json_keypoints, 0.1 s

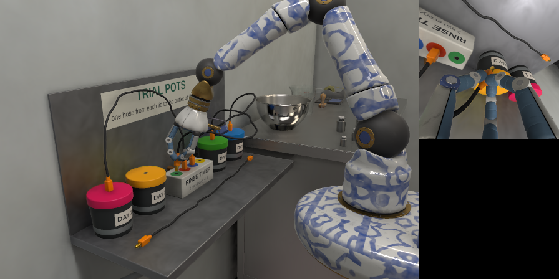R 554 92 148, 29 20 -94, -3 98 20, 4, tips 0 -13 146, 2 1 141, -10 10 146. Base. Camera 1 855 484, 49 -82 -29, -86 -51 -2
{"arm": {"points": [519.7, 67.9, 260.2, 554.6, 80.1, 145.4, 553.8, 103.5, 150.1], "thumb": [0.0, -13.5, 146.1], "index": [1.7, 1.1, 141.0], "middle": [-10.2, 10.2, 145.7]}, "base": [0.0, 0.0, 0.000]}

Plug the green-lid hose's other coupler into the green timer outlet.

{"arm": {"points": [528.9, 48.5, 251.5, 578.8, 47.8, 141.9, 575.7, 67.6, 142.2], "thumb": [0.0, 0.9, 138.1], "index": [-6.5, -3.9, 135.1], "middle": [6.3, -3.4, 134.1]}}
